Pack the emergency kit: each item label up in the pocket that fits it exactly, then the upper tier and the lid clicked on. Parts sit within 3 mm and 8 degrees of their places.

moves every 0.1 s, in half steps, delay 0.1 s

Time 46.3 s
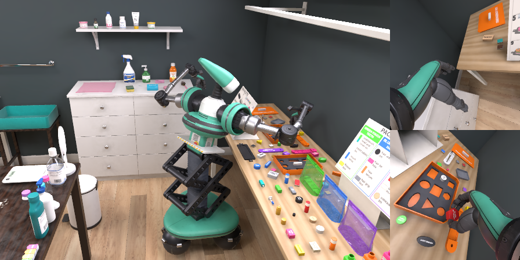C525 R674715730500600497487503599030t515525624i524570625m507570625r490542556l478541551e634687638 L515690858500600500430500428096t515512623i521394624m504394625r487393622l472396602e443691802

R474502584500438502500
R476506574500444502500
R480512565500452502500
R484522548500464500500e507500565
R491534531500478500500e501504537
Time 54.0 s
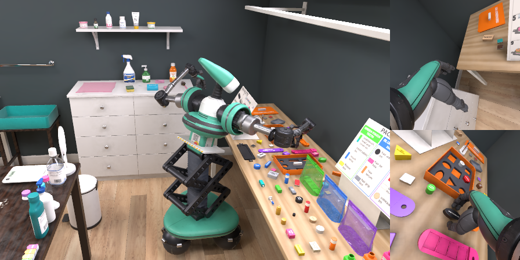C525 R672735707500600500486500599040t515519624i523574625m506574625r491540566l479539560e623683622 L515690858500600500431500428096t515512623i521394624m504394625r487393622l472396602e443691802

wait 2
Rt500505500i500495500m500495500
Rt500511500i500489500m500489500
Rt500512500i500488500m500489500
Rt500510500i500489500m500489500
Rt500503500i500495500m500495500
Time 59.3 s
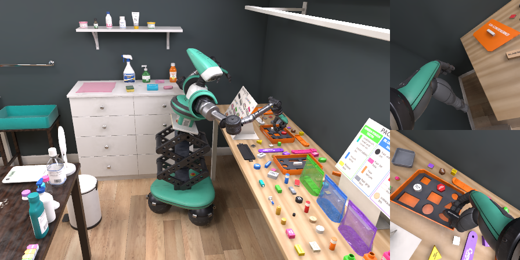C525 R646715727479596517597517519019t515530624i523563625m506563625r490543556l478541551e561688672 L569691918500600500403499475096t515512623i521394624m504394625r487393622l472396602e478691907

hold
hold
hold
hold
R500508502
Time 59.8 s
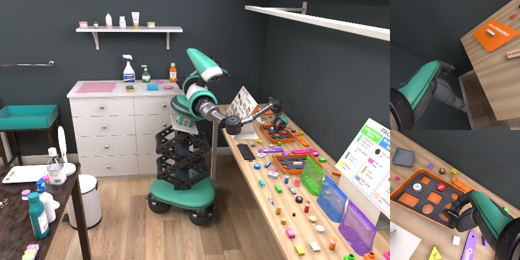C525 R645715727479596517597517519019t515530624i523563625m506563625r490543556l478541551e562688672 L569690918500600500403500475096t515512623i521394624m504394625r487393622l472396602e478691907

R499518504
R499530506500500498500
R497536503
R497538503
R499534504500502498500
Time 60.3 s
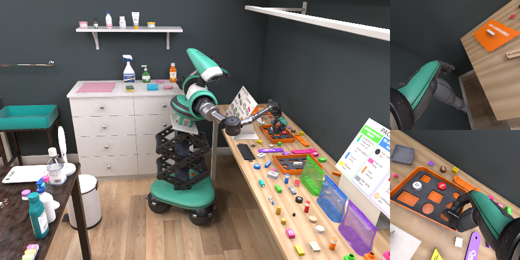C525 R645720728480596518597516519019t515530624i523563625m506563625r490543556l478541551e560689671 L569690917500600500403500475096t515512623i521394624m504394625r487393622l472396602e478691907

R499530504
R497526503
R498522501
R500520502499500498500
R502518500
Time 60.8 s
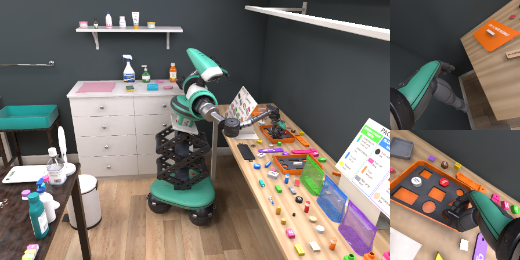C525 R645728729481597518597516518019t515530624i523563625m506563625r490543556l478541551e559691671 L569690917500600500403500475096t515512623i521394624m504394625r487393622l472396602e478691907

R500516500500500500500
R502510492
R503504488498500500500
R501502494489500495500
R499504506479498493500
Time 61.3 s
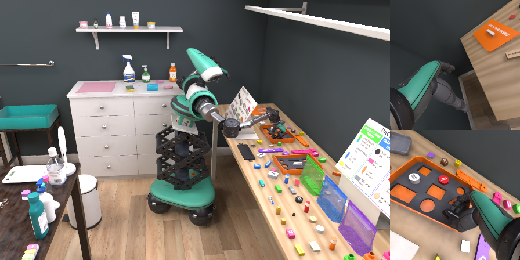C525 R646732727482597517597515518019t515530624i523563625m506563625r490543556l478541551e559692670 L569690917500600500403500475096t515512623i521394624m504394625r487393622l472396602e478691907

R498506510473498492500
R498506510473498492500
R499504506481498493500
hold
R500500500
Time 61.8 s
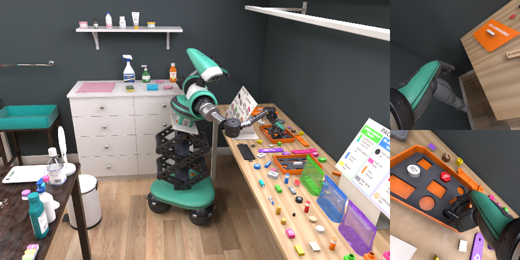C525 R645733728488599498598512517019t515529624i523562625m506563625r490543556l478541551e561692672 L569690917500600500403500475096t515512623i521394624m504394625r487393622l472396602e478691907

hold
hold
Rt500507499i500497499m500497499
Rt500501500i500499500m500499500
Rt500499500i500501500m500501500
Rt500499500i500502500m500502500
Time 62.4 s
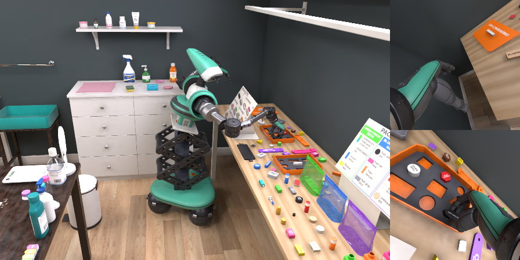C525 R645733728488599497598512517020t515528624i524562625m506563625r490543556l478541551e561692672 L569690917500600500403500475096t515512623i521394624m504394625r487393622l472396602e478691907

Rt500499500i500503500m500503500
Rt500498500i500504500m500503500
Rt500498499
Ri500504501
Rt500501500
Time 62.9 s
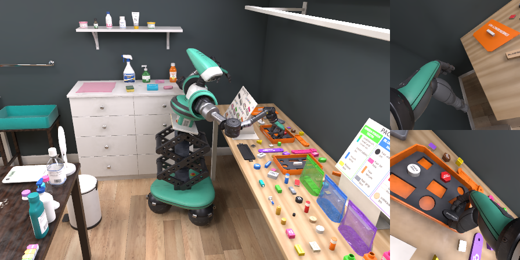C525 R645733728488599497598512517026t515525624i523566625m506567625r490543556l478541551e561692672 L569690917500600500403500475096t515512623i521394624m504394625r487393622l472396602e478691907

hold
R498490500
R500470500
R500438500i500502500m500501500r500499502l500499501
R500408500t500499500i500500499r500498504l500499503e513472505
R498384500m500501500r501497505e519464509
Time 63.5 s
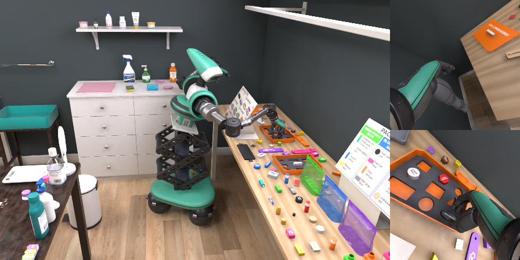C525 R645727728488599497598512517027t515526624i523568626m506567625r490543556l478541551e562691672 L569690917500600500403500475096t515512623i521394624m504394625r487393622l472396602e478691907

R496372499500498500500m500501500r500499506l501499506e520462511
R486378497502490499500l501500504
R472392489503482497500r500500504
R451424480505470495500l500500502
R433458472506458493500r500500502
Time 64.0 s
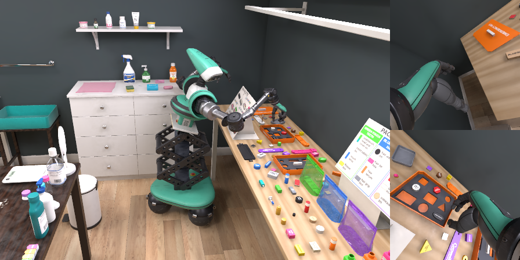C525 R643698727490599498597510523028t515525624i523568625m506568625r490541564l479540557e564683673 L569690917500600500403500475096t515512623i521394624m504394625r487393622l472396602e478691907

R418488466506450493500r500500502
R410508464506444491500l500500501
R417530468506448491500
R434558474504460493500l501499501
R459584484503474497500
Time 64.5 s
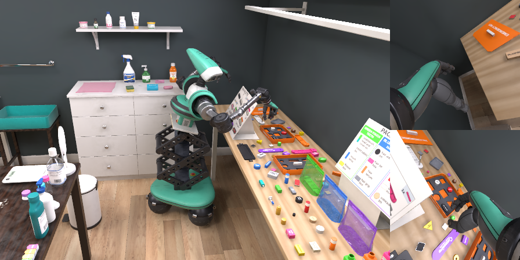C525 R623695720499600499580502561028t515525624i523568625m506568625r490540566l478540559e542679661 L569690917500600500403500475096t515512623i521394624m504394625r487393622l472396602e478691907

R481600493
R495598497
R500586498
R500564500
R498544501
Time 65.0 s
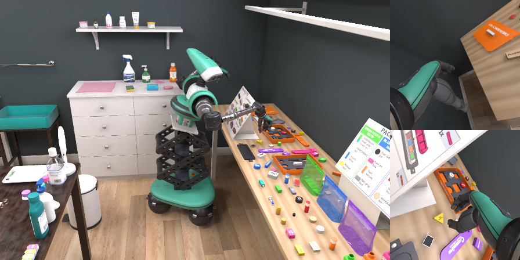C525 R618717718500600500572500569028t515525624i523568625m506568625r490540566l479539560e530675658 L569690917500600500403500475096t515512623i521394624m504394625r487393622l472396602e478691907

R498524500
hold
R500502500
hold
hold
R498510501500502500500t500494500i500507500m500506500
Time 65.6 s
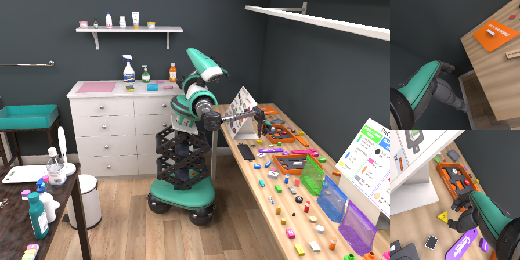C525 R618723718500600500572500569028t515525624i523568625m506568625r490540566l479539560e529675658 L569690917500600500403500475096t515512623i521394624m504394625r487393622l472396602e478691907

R497520503500504500500t500493500m500507500
R495534505500504500500
R497540505500504500500
R497540505500504500500
R498534501
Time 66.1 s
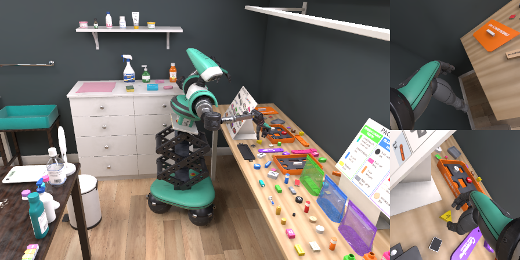C525 R618730719500600500574500567041t515519624i523575625m506575625r490540566l479539560e529676658 L569690917500600500403500475096t515512623i521394624m504394625r487393622l472396602e478691907

R500524500
R500516500
R500508500
hold
hold
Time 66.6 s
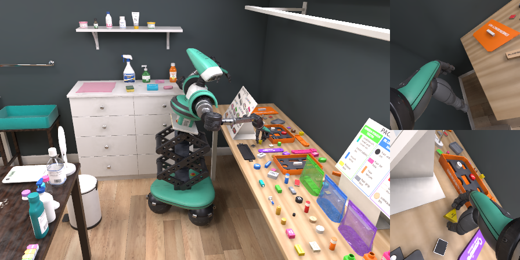C525 R618735719500600500575500566042t515518624i523575625m506575625r490540566l479539560e530676658 L569690917500600500403500475096t515512623i521394624m504394625r487393622l472396602e478691907

hold
Rt500506500i500496500m500494500
R500498500t500512500i500490500m500489500
Rt500512500i500489500m500488500
Rt500504500i500491500m500495500
Ri500501500
